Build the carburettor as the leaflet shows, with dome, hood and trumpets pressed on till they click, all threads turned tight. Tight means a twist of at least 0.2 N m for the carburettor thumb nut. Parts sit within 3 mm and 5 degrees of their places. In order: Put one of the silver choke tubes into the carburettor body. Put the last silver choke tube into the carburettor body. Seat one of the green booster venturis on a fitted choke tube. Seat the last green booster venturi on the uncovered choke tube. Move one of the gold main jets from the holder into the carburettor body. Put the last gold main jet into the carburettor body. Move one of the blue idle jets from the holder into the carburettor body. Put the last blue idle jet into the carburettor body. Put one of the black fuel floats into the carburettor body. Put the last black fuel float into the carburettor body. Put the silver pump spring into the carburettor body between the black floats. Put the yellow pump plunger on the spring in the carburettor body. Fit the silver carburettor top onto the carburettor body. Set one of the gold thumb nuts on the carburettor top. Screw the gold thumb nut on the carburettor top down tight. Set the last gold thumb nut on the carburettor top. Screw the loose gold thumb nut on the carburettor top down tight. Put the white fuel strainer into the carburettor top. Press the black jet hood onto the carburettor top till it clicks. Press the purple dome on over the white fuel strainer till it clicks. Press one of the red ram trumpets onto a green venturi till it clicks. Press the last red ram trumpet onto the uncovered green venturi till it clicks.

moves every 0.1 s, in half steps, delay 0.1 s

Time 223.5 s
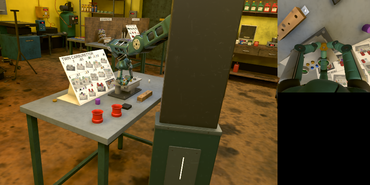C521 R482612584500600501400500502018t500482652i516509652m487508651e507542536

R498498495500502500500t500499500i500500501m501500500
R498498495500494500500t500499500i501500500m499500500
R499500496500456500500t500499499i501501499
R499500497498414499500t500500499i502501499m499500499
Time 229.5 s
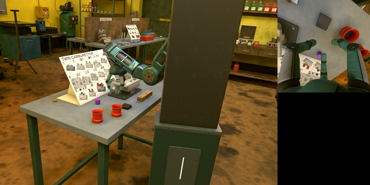C521 R475611545500600501451501413050t500467652i529517653m471516653e521573501

R486518405500464500500
R486516410500466500500
R487514414499468502500
R487512431497474501500
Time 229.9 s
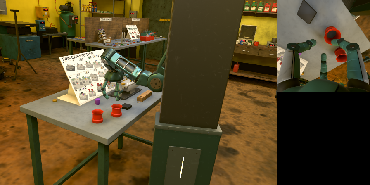C521 R472614526500600501475501403050t500467652i529517653m471516653e527577491

R493510450498482499500
R496506475498490499500
R499502491
hold
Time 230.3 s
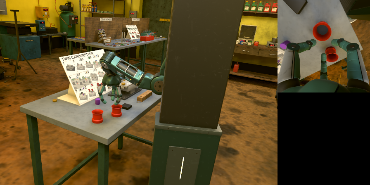C521 R471616517500600500487500401050t500467652i529517653m471516653e530578486

hold
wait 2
R499498502
hold
R499500502
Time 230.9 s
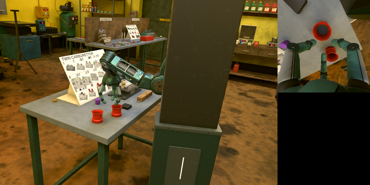C521 R470616517500600500486500401050t500467652i529517653m471516653e530578487

hold
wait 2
B499500497
B496500493
B492500487
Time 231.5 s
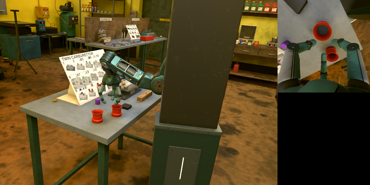C521 R471616518500600500485500401050t500467652i529517653m471516653e530578486

B488500482
B485500477
B482500472
B478501467
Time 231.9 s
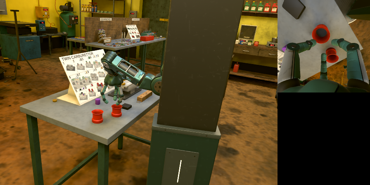C521 R474616517500600500479500402050t500467652i529517653m471516653e531578482

B475501461
B472501457
B469501453
B466501446
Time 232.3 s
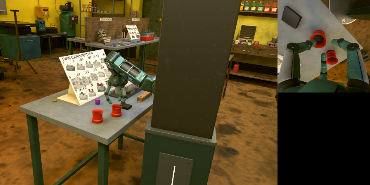C521 R479616516500600500468500405050t500467652i529517653m471516653e531578476

R500500500 B464502441
B462502436
B459502433
R500500500 B457503429
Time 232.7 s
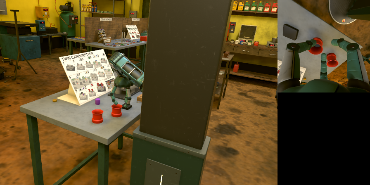C521 R487616513500600500452500412050t500467652i529517653m471516653e531578465

B455503424
B453504422
B451504420
B450504418
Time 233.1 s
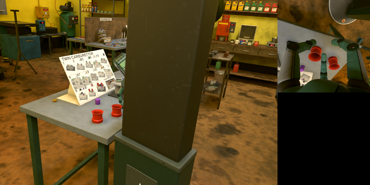C521 R498616506500600500431500427050t500467652i529517653m471516653e528578447

B449504417
B448504414
B446505412
B446505411
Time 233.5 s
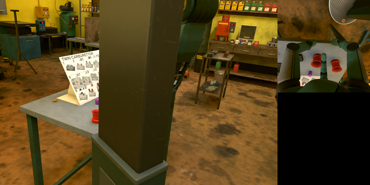C521 R505616499500600500417500444050t500467652i529517653m471516653e522578436

B446505412
B447505413
B446505413
B446505413
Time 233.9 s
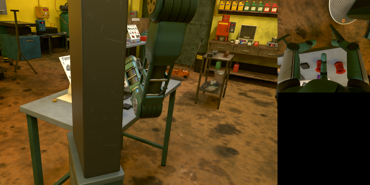C521 R512616486500600500404500471050t500467652i529517653m471516653e509578420

B447505415
B448505416
R500500500 B449505418
B451505421
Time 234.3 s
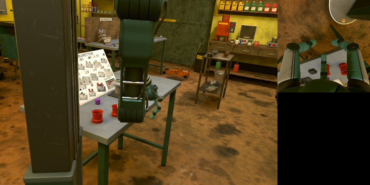C521 R514616476500600500400500493050t500467652i529517653m471516653e498578413

B452504424
B454504428
B456504431
B458503434
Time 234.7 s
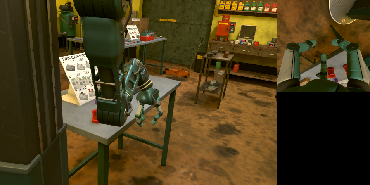C521 R515616463500600500402500519050t500467652i529517653m471516653e481578406

B459503440
R501500503 B462503443
B465502446
B468502452
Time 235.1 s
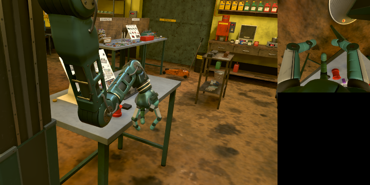C521 R513616455500600500406500535050t500467652i529517653m471516653e471578405

B470502457
B473501462
R500500500 B477501468
B480501472
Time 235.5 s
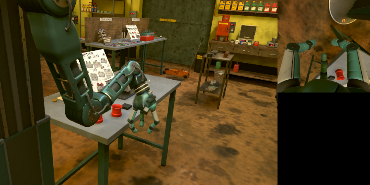C521 R510616449500600500412500548050t500467652i529517653m471516653e461578405

B483501475
B486501481
B490501485
R500500500 B493500489
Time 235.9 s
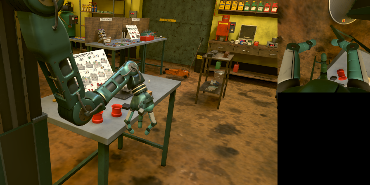C521 R508616447500600500416500554050t500467652i529517653m471516653e456578406

B497500494
B496500498
B488500501
B474500505
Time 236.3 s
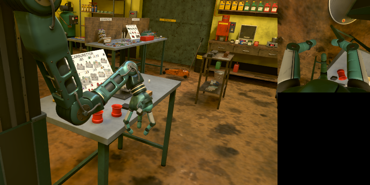C521 R507616447500600500417500556050t500467652i529517653m471516653e453578407

B461500512
B451499518
R491498507 B443499521
B437498522
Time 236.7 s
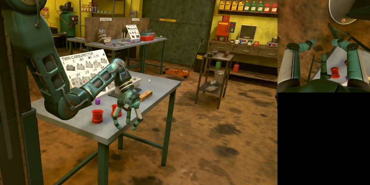C521 R492616457500600500416500554050t500467652i529517653m471516653e442578414

R500500500 B433498522
B433498521
B436498518
B442498517
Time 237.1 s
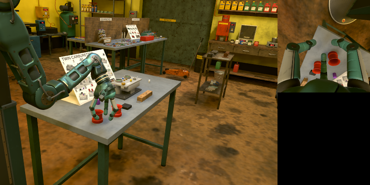C521 R461616477500600500413500549050t500467652i529517653m471516653e411578433

B451498514
B461498511
B473498507
R508502495 B485498503
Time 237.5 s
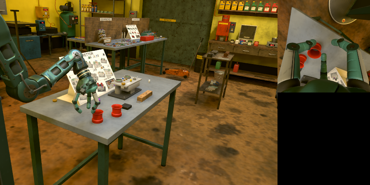C521 R444616487500600500411501546050t500467652i529517653m471516653e398578441

B492498504
B488498516
B478498534
R494498504 B467497550
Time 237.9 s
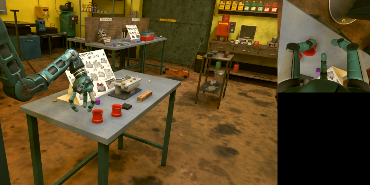C521 R439616491499600500410499543050t500467652i529517653m471516653e392578444

B459496560
R487498506 B456496563
B459497559
B466497549
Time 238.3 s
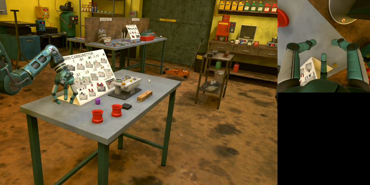C521 R405616513500600500403501524050t500467652i529517653m471516653e369578456

R508500495 B475498537
B486498518
R507500498
hold
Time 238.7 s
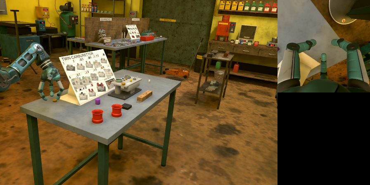C521 R392616518500600500401500517050t500467652i529517653m471516653e361578460

hold
hold
hold
hold
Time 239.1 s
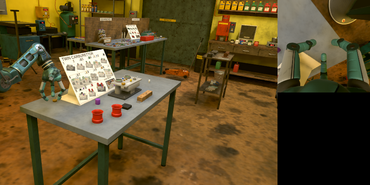C521 R394616517500600500401500517050t500467652i529517653m471516653e361578459

hold
hold
hold
R490502511500494500500 B500500500
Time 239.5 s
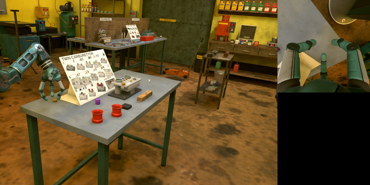C521 R393616518500600500401500517050t500467652i529517653m471516653e361578459

R476506525500486500500
R461510541500476500500
R453514553500470500500
R451516563500468500500
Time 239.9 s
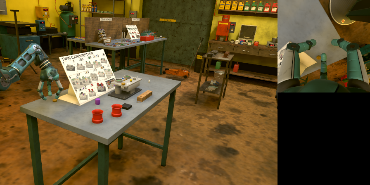C521 R388617524500600500400500505050t500467652i529517653m471516653e360577461

R454520566500472500500
R472528571502484501500
R490538573502496501500
R507540573502506501500
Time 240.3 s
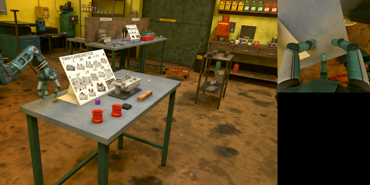C521 R380624540500600499401500489050t500467652i529517653m471516653e358573473

R516536568502508501500
R519526554502508501500
R514514537
R508506520
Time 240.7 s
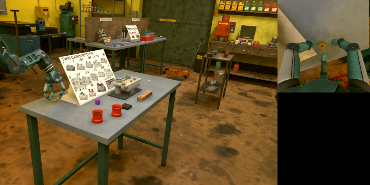C521 R383629551500600500400500494050t500467652i529517653m471516653e359566483

hold
R501500498
hold
hold
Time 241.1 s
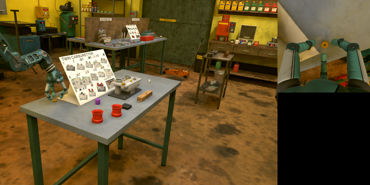C521 R384630552500600500400500494050t500467652i529517653m471516653e360564486

hold
R496510501t500505500i495497500m505497500
R493520502
R493526502t500505500i495497500m505497500
R497524501t500505500i495497500m505497500
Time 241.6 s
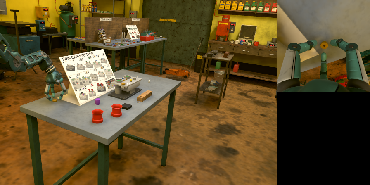C521 R383632553500600500400500494042t500471652i526515653m475515653e359564487

R500516500t500505500i495497500m505497500
Rt500505500i495497500m505497500
R500500500t500505500i495497500m505497500
Rt500505500i495497500m505497500
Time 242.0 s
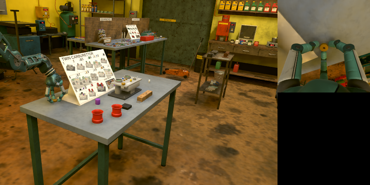C521 R383635553500600500400500494030t500477652i520512653m480511653e359563487

Rt500505500i495497499m505497499
Rt500505500i499499499m501499499
R500498500t500503499i495497498m505497498
R501484498t500506497i490494495m511494495
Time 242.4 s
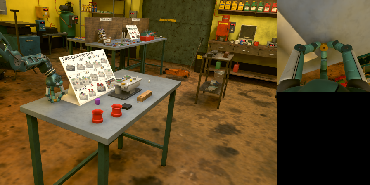C521 R383635553500600500400500494022t500482653i517510653m483510653e359563487

R498468493t500510495i484491492m516491492
R491462473500498500500t500510494
R482464451498496499500
R479466435498492499500t500510495
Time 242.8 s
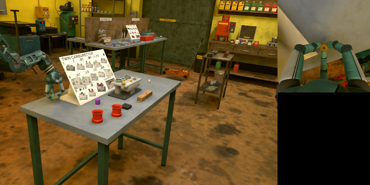C521 R382630551500600500400500493020t500482652i516509652m485509653e359566484

R480466431500486500500
R485472443500486500500
R492478459500490500500
R508488471
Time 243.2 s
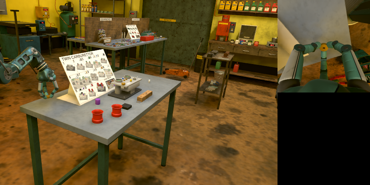C521 R378623538500600500401500485019t500482652i516509652m485509653e357574470

R527494474497502501500
R548492467500506500500
R565490456500508500500
R575490446500508500500
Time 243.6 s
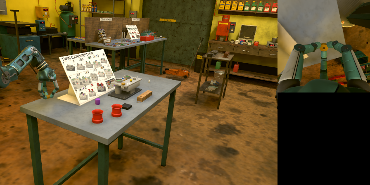C521 R385621530500600500401500486019t500482652i516509652m485509653e359577462

R578490443500508500500
R578488443500510500500
R578488443498510499500
R574490448498508499500
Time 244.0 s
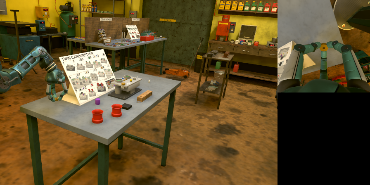C521 R399619520500600500400500492019t500482652i516509652m485509653e362578457

R568492453499508497500
R554492462501506498500
R536494473500504500500
R517496487
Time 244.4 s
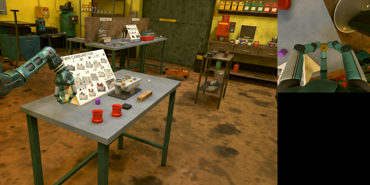C521 R413617510500600500400500497019t500482652i516509652m485509653e365579454

R506498496499502497500
hold
hold
hold
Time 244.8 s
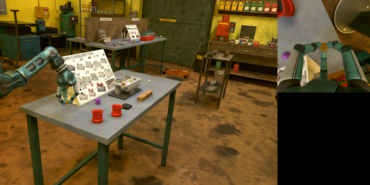C521 R415616508500600500400500499019t500482652i516509652m485509653e366579453

hold
B503500497
B511500488
B524499475
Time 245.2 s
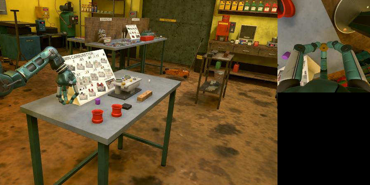C521 R417616507501600499400501500019t500482652i516509652m485509653e368579453

B537499463
R512502496501500503500 B548498454
B556498446
B562497438
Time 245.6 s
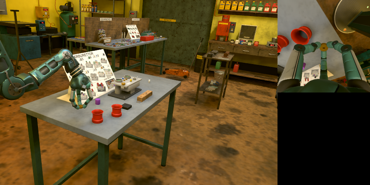C521 R440616494500600499401501511019t500482652i516509652m485509653e381579447

B565496433
B566496431
B564496434
B559497439
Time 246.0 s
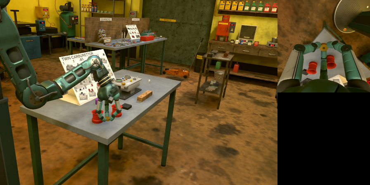C521 R476616466500600500405500530019t500482652i516509652m485509653e409579432

B552497446
B543498456
B532499468
B519499481
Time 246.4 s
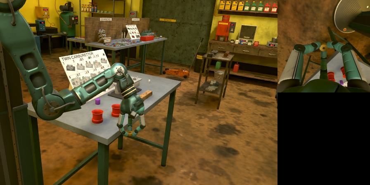C521 R500617439500600500410500544019t500482652i516509652m485509653e429579415

R493498506 B508500493
B505500503
B510500511
B519500520
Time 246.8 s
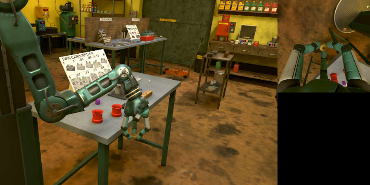C521 R503616437500600500411501545019t500482652i516509652m485509653e435579411

R506502496 B528500530
B536501540
R505502498 B542502548
B548502555
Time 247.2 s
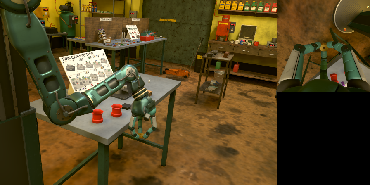C521 R511616438500600500407500538019t500482652i516509652m485509653e443579408

B553503560
B558504566
R502500501 B563504571
B568505573
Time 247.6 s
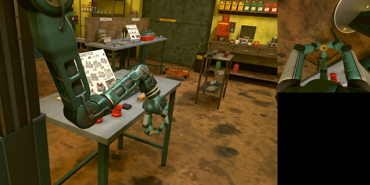C521 R523616446500600500402500521019t500482652i516509652m485509653e461579404

R504502501t500509496 B571505578
R503502503500498500500 B573506580
B574506581
B574506581
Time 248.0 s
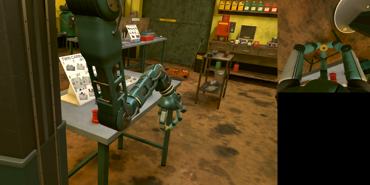C521 R538616459500600500400500498019t500482652i516509652m485509653e486579404

B575507580
R500500500 B574506578
B572506575
B569506573
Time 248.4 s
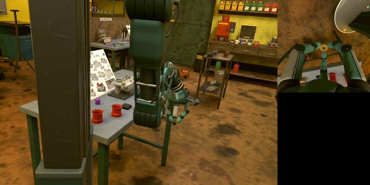C521 R551616477500600500404500471019t500482652i516509652m485509653e519579411

B566506571
B563505564
B558504558
B552504553
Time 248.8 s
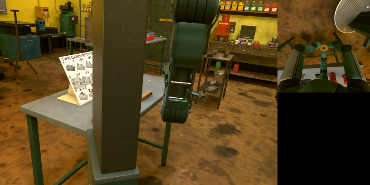C521 R557617491500600500411500455019t500482652i516509652m485509653e535579419

B546503548
B540503541
R498498499 B533502532
B525502524
